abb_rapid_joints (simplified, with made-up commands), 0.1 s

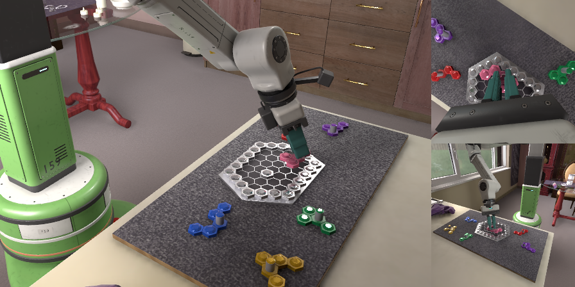R joints 52 86 -137 111 43 -30 -135, 815 -10 71, 29 26 -92, 67 -74 0, 13. Torso joints 580. Base. Camera 1069 -722 524, -46 72 -52, 84 54 0
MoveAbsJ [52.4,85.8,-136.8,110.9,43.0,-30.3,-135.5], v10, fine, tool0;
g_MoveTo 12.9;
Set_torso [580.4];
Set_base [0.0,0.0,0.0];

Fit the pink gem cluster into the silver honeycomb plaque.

MoveAbsJ [51.6,86.3,-137.4,110.3,43.7,-28.9,-136.6], v40, fine, tool0;
g_MoveTo 0.2;
